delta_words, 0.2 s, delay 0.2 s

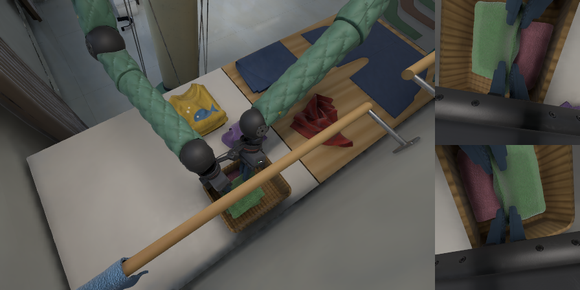R 67 721 180, 44 88 -18, 49 -40 -77, 8. L 131 722 222, -2 88 -48, -50 40 77, 8. Base. Camera 798, 5 91 42, 100 -5 0

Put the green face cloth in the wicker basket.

R left 2 down 3 away 3 tipleft 1 close 4 L left 2 down 2 away 4 tipaway 1 close 3
